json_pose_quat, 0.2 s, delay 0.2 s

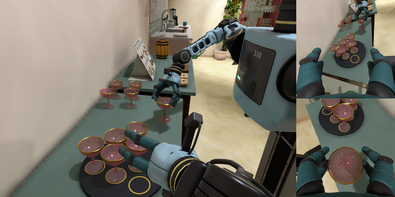R 355 -250 158, 34 53 -78, 84 -54 0, 76, tips 19 -46 131, 19 46 131, -19 47 131, -19 -48 131. L 378 244 275, 32 -86 -40, -91 -17 -38, 112, tips 19 66 131, 19 -66 131, -19 -66 131, -19 66 131. Base. Camera 377 568 544, 6 -90 -42, -100 -7 2
{"right": {"position": [0.355, -0.250, 0.158], "rotation": [0.159, -0.826, -0.455, -0.291], "gripper": 0.076, "thumb": [0.019, -0.046, 0.131], "index": [0.019, 0.046, 0.131], "middle": [-0.019, 0.047, 0.131], "ring": [-0.019, -0.048, 0.131]}, "left": {"position": [0.378, 0.244, 0.275], "rotation": [0.209, 0.572, -0.611, 0.506], "gripper": 0.112, "thumb": [0.019, 0.066, 0.131], "index": [0.019, -0.066, 0.131], "middle": [-0.019, -0.066, 0.131], "ring": [-0.019, 0.066, 0.131]}, "base": [0.000, 0.000, 0.000]}

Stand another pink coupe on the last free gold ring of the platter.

{"right": {"position": [0.352, -0.136, 0.168], "rotation": [0.209, -0.731, -0.596, -0.258], "middle": [-0.019, 0.038, 0.131], "ring": [-0.019, -0.039, 0.131]}}
